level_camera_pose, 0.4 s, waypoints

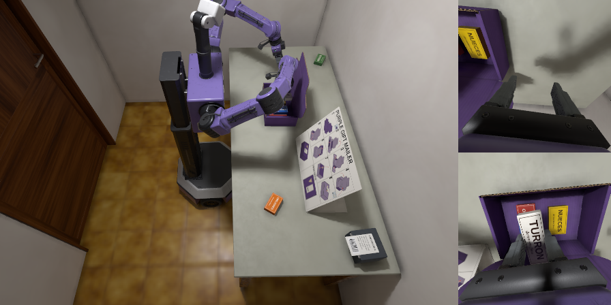R 276 1062 1039, 0 100 -1, -8 1 100, 39. L 293 1034 1304, 34 94 -4, 12 0 99, 71. Base. Camera 1193, -1 85 53, 100 1 0
R569766510500600499492501600039 L573759576534594496512500599071 B500500500

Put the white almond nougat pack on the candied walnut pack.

R570767527499600500501500600029
